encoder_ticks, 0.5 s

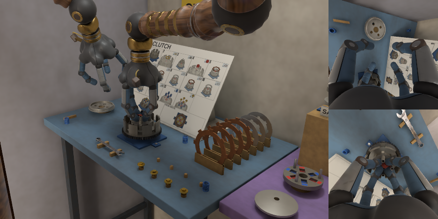R joints -7 60 -82 61 60 -82 -6, 652 211 905, 0 -1 -100, 28 96 -1, 16, tips 0 -18 178, 20 0 178, -1 17 177, -13 0 175. L joints 56 94 -130 106 44 -44 -65, 723 411 980, 46 11 -88, 69 58 43, 77, tips 0 48 179, 48 0 179, 0 -49 179, -49 0 179. Torso joints 515. Base. Camera -146 -354 1307, 80 48 -36, 52 -86 1
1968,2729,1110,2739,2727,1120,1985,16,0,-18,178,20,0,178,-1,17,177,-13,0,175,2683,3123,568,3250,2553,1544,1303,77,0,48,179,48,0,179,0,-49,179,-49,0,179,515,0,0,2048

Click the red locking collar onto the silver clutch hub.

1976,2735,1114,2760,2727,1103,1993,0,0,-15,176,14,0,176,1,12,175,-12,0,175,2683,3123,568,3250,2553,1544,1303,77,0,48,179,48,0,179,0,-49,179,-48,0,179,515,0,0,2048
